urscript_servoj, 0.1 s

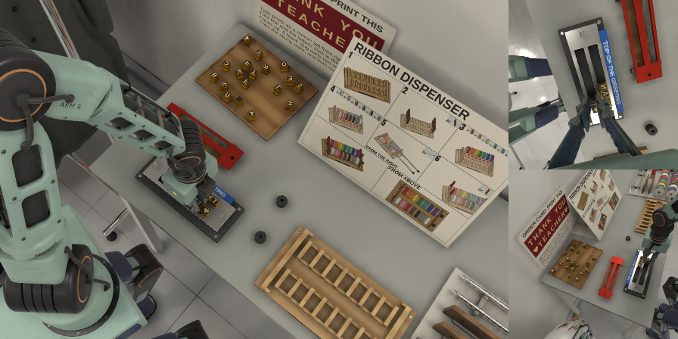R joints -52 21 -43 142 34 25 54, 319 59 64, 1 0 -100, 97 26 1, 14. Torso joints 364. Camera 171 -299 1129, 25 30 -92, 81 -59 3
servoj([-0.9006, 0.3671, -0.7491, 2.4851, 0.5968, 0.4420, 0.9433])
rq_move(229)
set_torso([0.364])

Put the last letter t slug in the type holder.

servoj([-0.8701, 0.3788, -0.7237, 2.4885, 0.6217, 0.4267, 0.9130])
rq_move(240)
